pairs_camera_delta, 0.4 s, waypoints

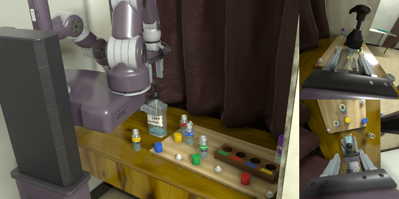R 20 -93 1379, 6 91 42, -64 36 -68, 58. L 43 43 1430, 77 35 -54, -64 36 -68, 56. Base. Camera 770, -6 -91 -42

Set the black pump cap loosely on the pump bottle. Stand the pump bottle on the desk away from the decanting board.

R: position x=+5 y=+1 z=-14 rotation rx=+0.1 ry=+8.4 rz=+3.7 grip=-3 | L: position x=-14 y=-20 z=+18 rotation rx=-0.3 ry=-3.1 rz=-1.2 grip=-9
